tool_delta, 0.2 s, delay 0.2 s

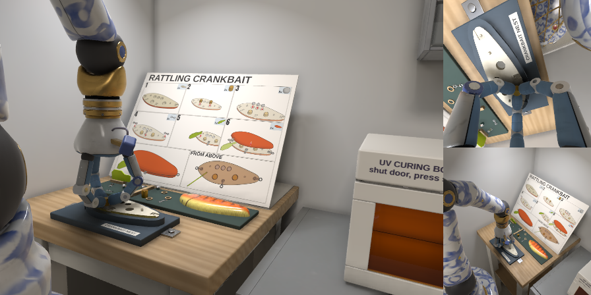R -190 201 529, 0 100 -1, -98 0 -19, 8, tips 0 -12 132, 10 6 131, -11 6 132. Camera 229, 1 18 98, 100 -4 0

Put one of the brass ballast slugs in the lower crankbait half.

R500500500500500500498t500500500i500499500m500499500
